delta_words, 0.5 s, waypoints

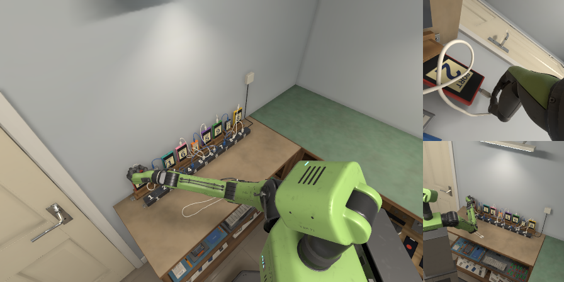R -401 837 646, -63 4 77, -77 -5 -63, 0, tips 17 38 107, 19 52 109, 7 45 62, -10 44 55. Base. Camera 1041, -2 72 70, 100 3 0

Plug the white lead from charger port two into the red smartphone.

R right 1 down 8 near 1 tipright 1t503519488i504483486m500500501r500500501 B500500500
